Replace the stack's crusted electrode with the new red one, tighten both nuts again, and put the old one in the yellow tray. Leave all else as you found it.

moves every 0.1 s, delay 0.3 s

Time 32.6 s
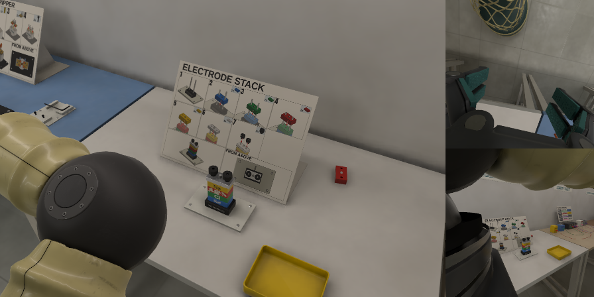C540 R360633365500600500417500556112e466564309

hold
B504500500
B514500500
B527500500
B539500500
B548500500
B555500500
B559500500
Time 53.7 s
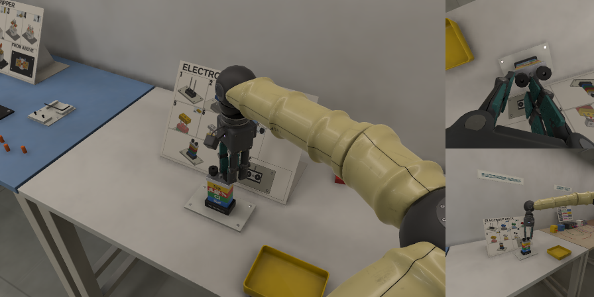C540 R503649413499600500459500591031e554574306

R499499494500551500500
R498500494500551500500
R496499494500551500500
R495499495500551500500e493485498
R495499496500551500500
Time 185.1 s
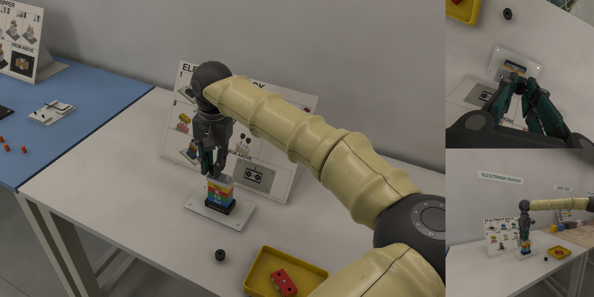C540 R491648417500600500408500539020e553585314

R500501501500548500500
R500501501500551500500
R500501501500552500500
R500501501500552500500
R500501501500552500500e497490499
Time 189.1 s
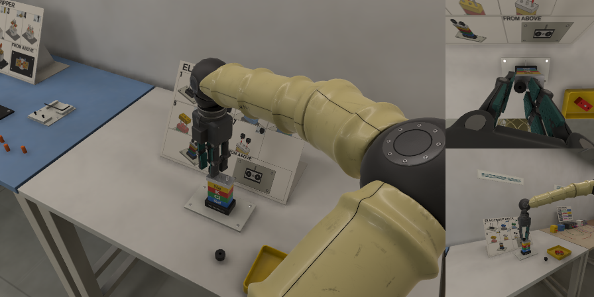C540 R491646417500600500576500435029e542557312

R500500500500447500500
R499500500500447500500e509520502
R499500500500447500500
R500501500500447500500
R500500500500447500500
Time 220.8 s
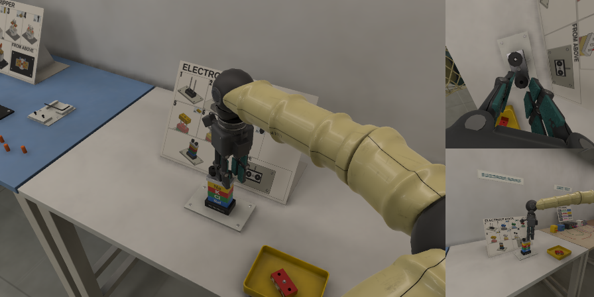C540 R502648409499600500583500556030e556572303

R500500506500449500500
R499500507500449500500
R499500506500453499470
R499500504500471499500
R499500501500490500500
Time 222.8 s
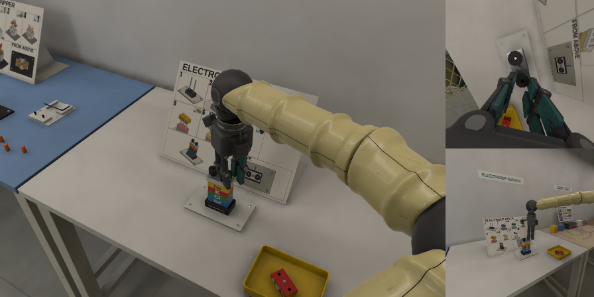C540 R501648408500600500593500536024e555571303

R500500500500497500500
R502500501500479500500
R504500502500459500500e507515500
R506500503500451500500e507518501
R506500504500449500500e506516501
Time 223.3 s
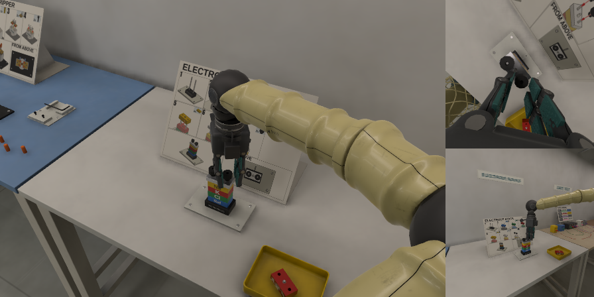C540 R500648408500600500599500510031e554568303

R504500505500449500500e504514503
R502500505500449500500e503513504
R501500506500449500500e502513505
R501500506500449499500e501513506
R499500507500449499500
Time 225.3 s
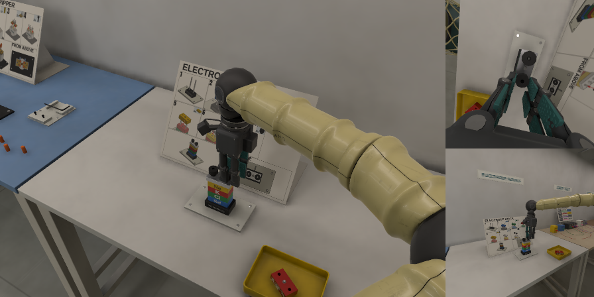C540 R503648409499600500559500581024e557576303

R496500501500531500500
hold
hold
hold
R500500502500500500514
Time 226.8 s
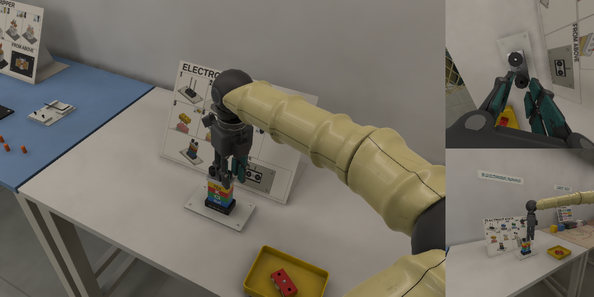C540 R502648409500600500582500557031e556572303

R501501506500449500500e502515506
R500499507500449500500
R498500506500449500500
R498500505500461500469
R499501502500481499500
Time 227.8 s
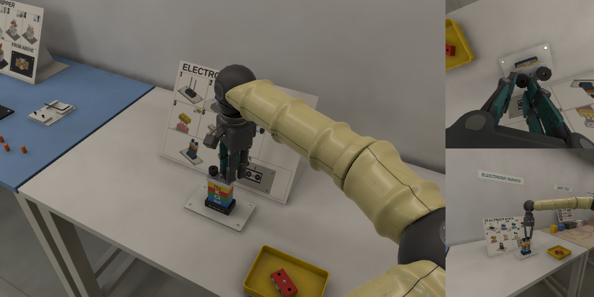C540 R503648413500600499456501590022e557583307

R500500494500551500500e500491494
R498499494500552500500e500490494
R497499495500552500500e498488496
R496499496500551500500e497486496
R495500496500551500500e496486497
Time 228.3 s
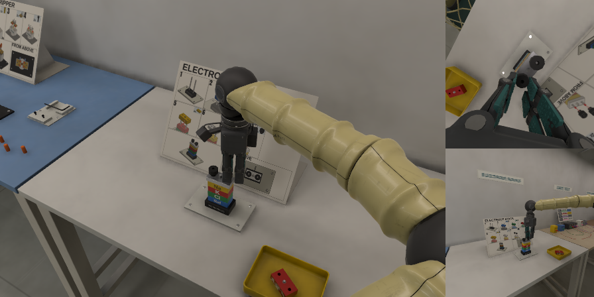C540 R503648411500600500524500597022e557579305

R494500497500551500500e495485498
R494500499500551500500e494485500
R495500500500540500514e495489501
R497500501500520500508
hold
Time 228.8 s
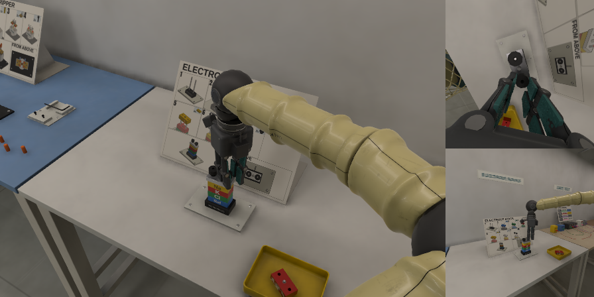C540 R501648408500600500593500536022e556572303

hold
R501499500500488500500
R504499501500468500500
R506500502500454500500
R506500503500450500500
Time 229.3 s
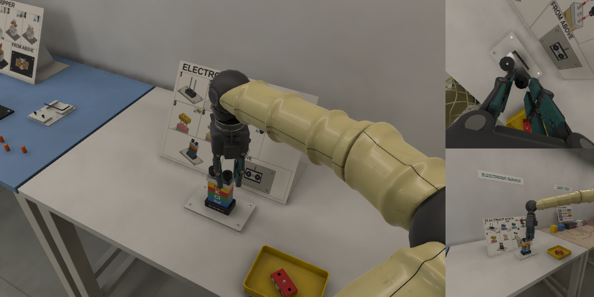C540 R500648408500600500599500512030e554569303

R504500505500449500500
R503500505500449500500
R502500506500449500500e503515504
R501500506500449500500e502515505
R500500507500449500500e501513506
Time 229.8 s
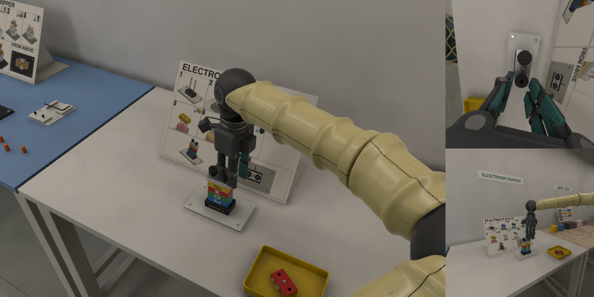C540 R503648409500600500563500578030e557575303

R498500507500449500500e500511507
R498500505500461500470e500508505
R499501502500481500500
hold
hold
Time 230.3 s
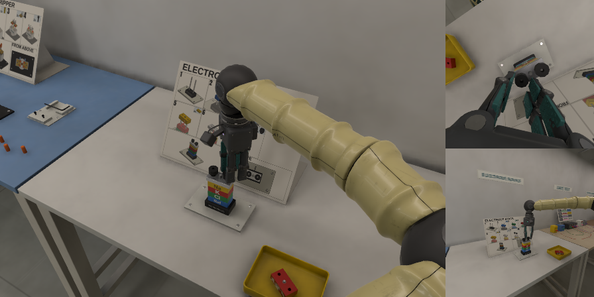C540 R503648413499600500473500596030e558582306

R500500499501512499500
R501500496501532499500
R500500495500546500500
R499500494500551500500
R498500494500551500500e500490494
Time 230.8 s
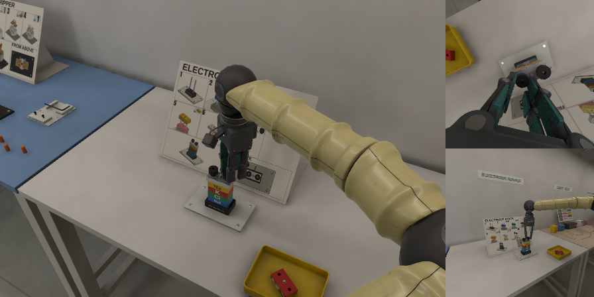C540 R503648413500600500469500595023e558583307

R497500495500551500500e499491495
R496500496500551500500
R495500497500551500500
R494500498500551500500
R494500499500551500500
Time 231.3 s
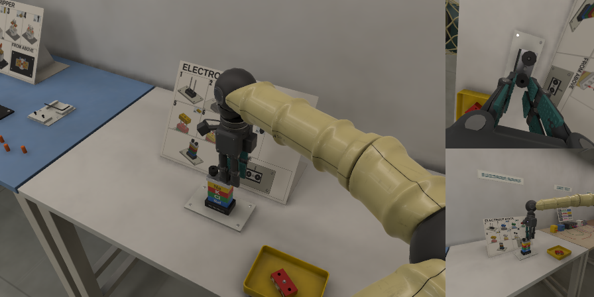C540 R503648409500600500559500581023e557577304

R495500500501540500500
R497500501501520500500
hold
hold
R500500502500500500515
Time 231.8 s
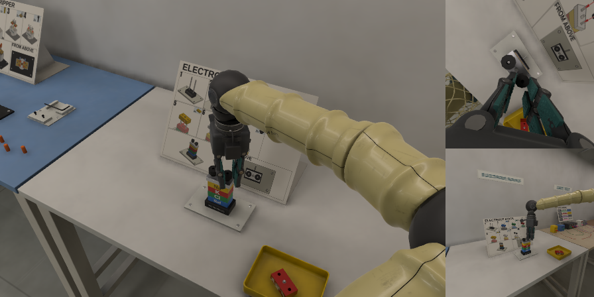C540 R500648408500600500599500511023e554569303

R500500502500499500507
hold
hold
R500500500500497500500
R502500501500479500500e505509499
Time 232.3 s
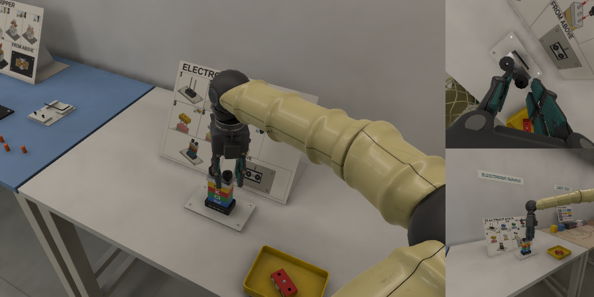C540 R500648408500600500600500510033e554569303

R504500501500459500500
R506500502500451500500
R505500504500450500500
R504500505500449500500
R503500506500449500500
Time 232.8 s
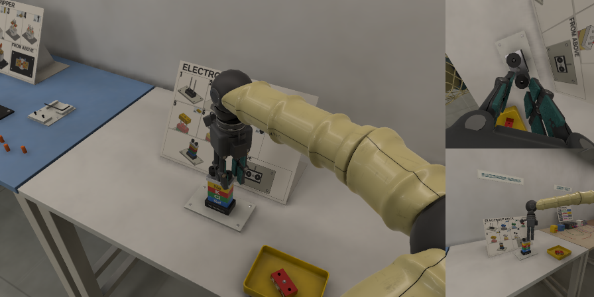C540 R501648408500600500587500549030e555572303

R501500506500449500500e503515505
R500500506500449500500e502515506
R499500507500449500500e501512505
R498500506500453500470e499510507
R499500504500470500500
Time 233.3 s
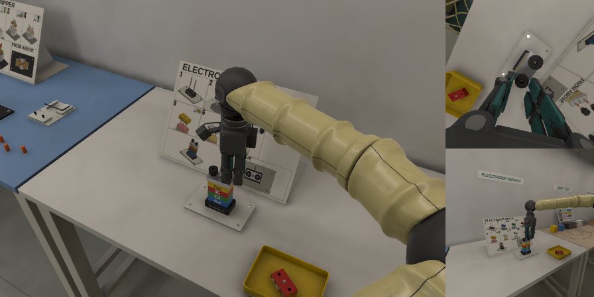C540 R503648411500600500511500599030e557579305

hold
R500499501
R500499500501504499500
R501499498501522499500
R501500496500541500500
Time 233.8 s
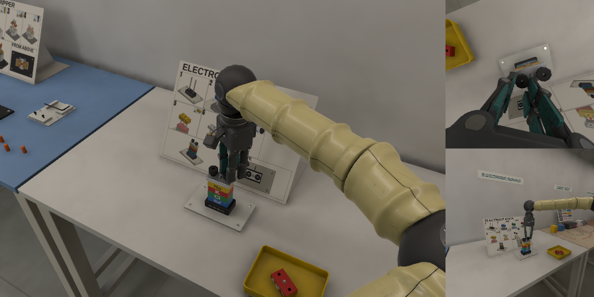C540 R503648413499600499456500590024e558584307

R501500495500550500500
R500500494500552500500
R498500494500552500500e500490494
R497500495500552500500e499491496
R496500496500552500500
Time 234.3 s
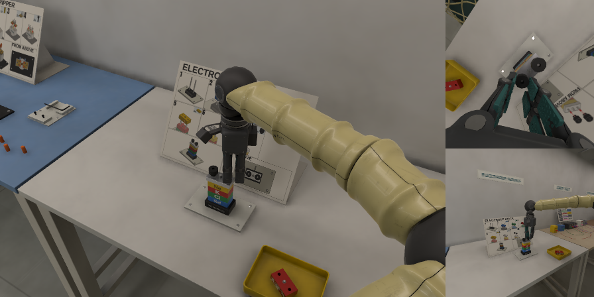C540 R503648411500600500514500599024e557580305

R495500496500552500500
R494500498500552500500
R494500499500548500515
R496500500500530500507
hold
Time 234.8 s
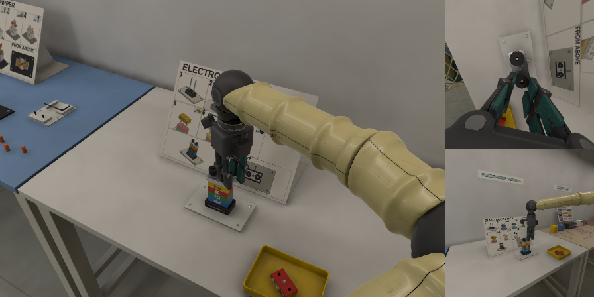C540 R501648408500600500585500553024e556574303

hold
R501500499500496500500
R502500500500479500500
R504500502500460500500e506514500
R506500503500451500500e507517500
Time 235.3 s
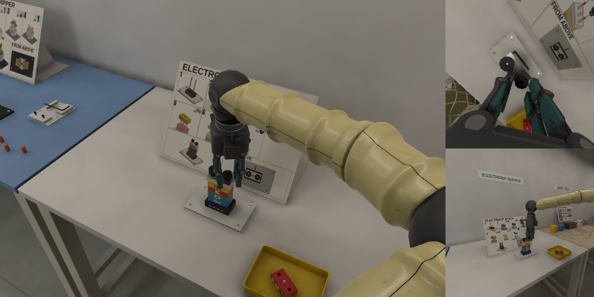C540 R500648408500600500600500510031e554569303

R506500504500449500500e506516501
R504499505500449500500e504514503
R502499506500449500500e502513505
R501501506500449500500
R500500506500449500500
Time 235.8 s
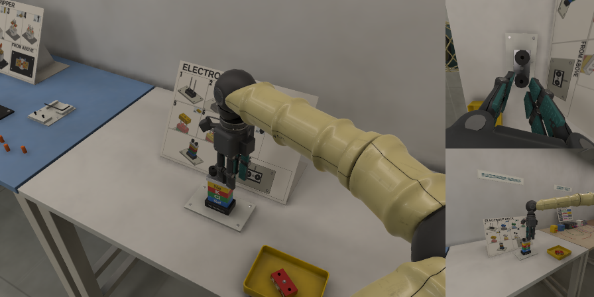C540 R502648409500600500570500571031e557576303

R499500506500449500500
R498499506500452500469
R499500504500470500500
hold
hold
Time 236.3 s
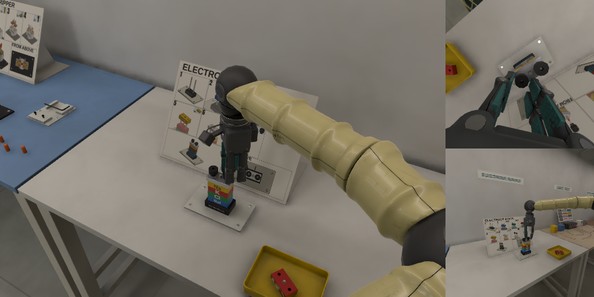C540 R503648412499600500482500598031e558582306

R500500500501504499500
R500500498501521499500
R501500495500541500500e501494495
R500500494500550500500e501493494
R499500494500551500500
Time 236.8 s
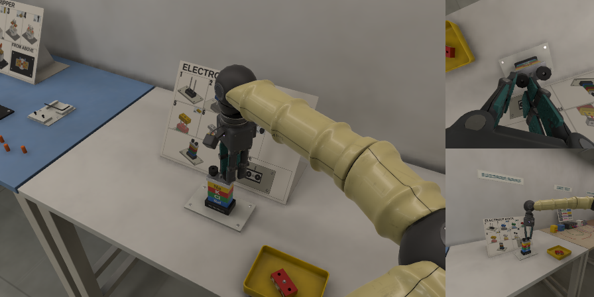C540 R503648413500600500462500593022e557583307

R498500495500551500500
R496500495500551500500
R495501496500551500500
R495501497500551500500e496487498
R494501498500551500500e495488500
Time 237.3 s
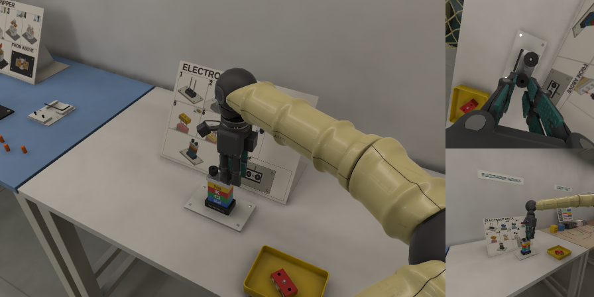C540 R503648410500600500543500590022e557578304

R494501499500547500500e495488500
R496501500500530500500e496492501
hold
hold
R500501501500500500500
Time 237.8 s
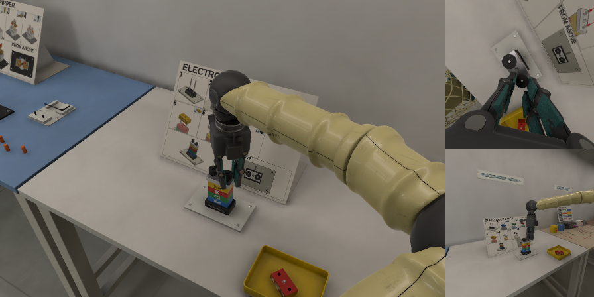C540 R500648408500600500598500519022e555571303

hold
R500501501500500500515
R500501501500499500508
R500500501
hold
R500499500500497500500
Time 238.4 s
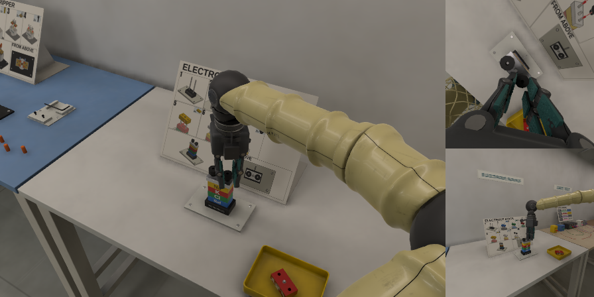C540 R500648408500600500600500509027e555570303

R502500501500479500500
R504500502500459500500
R506500503500451500500
R505500504500450500500
R504500504500449500500
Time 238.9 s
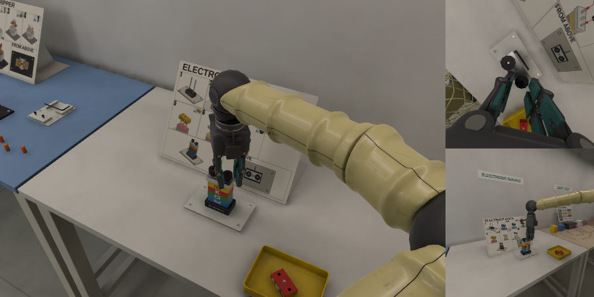C540 R500648408500600500597500523031e555571303

R503500505500449500500e503514504
R501500506500449500500e503516505
R500500507500449500500
R499500507500449500500
R498500506500452500470
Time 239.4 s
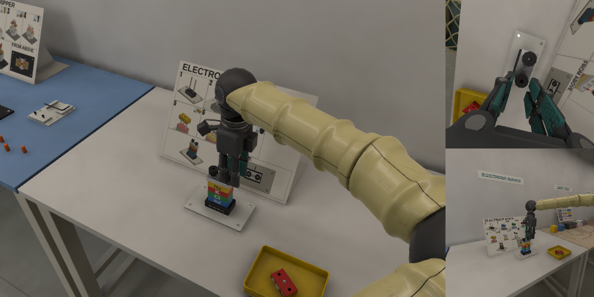C540 R503648410499600500539500592031e557578304

R498500503500470500500
hold
R500500501501499500500
R500500500501504500500
R501500498501522500500
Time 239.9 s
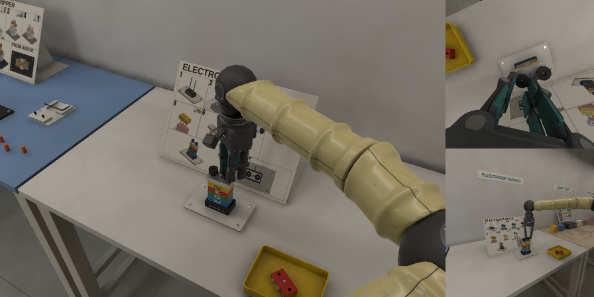C540 R503648413499600499458501591024e558584307

R501500496500541500500
R500500494500549500500e501492494
R499500494500551500500e500491494
R498500494500552500500e499488494
R497500495500552500500e498488496
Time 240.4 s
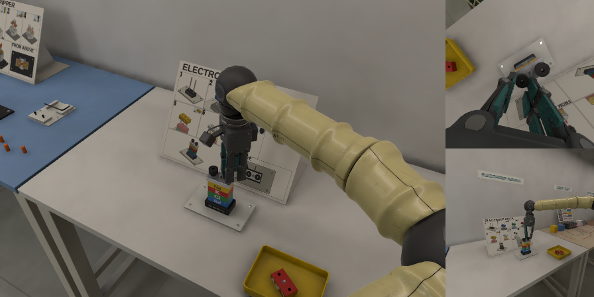C540 R503648412500600500477500597023e558581306

R496500496500551500500e497487497
R495500497500551500500e495486499
R494500498500551499500e494485500
R494500499500547499515
R496500500500530500507
